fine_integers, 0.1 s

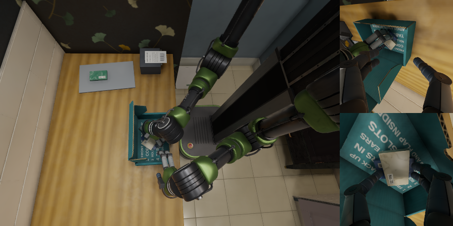R 459 183 893, 6 13 -99, -80 61 3, 62, tips 0 -39 146, 12 40 147, -12 40 147. L 423 306 999, 27 -50 -82, 15 86 -48, 75, tips 0 47 145, 12 -45 146, -12 -45 146. Base. Camera 434 331 1675, -8 -33 -94, -100 5 7
45863,18253,89300,-13400,27122,1322,6238,0,-3932,14556,1152,4038,14671,-1151,3994,14673,42273,30591,99860,1064,27368,-7392,7472,0,4667,14522,1151,-4524,14641,-1152,-4507,14644,0,0,0

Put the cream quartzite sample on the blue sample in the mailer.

45924,18071,90513,-13402,27153,1371,6664,0,-4432,14556,1152,3999,14669,-1152,3951,14670,42317,30613,99826,1065,27378,-7381,7528,0,4693,14522,1151,-4560,14641,-1152,-4544,14644,7,-14,-4
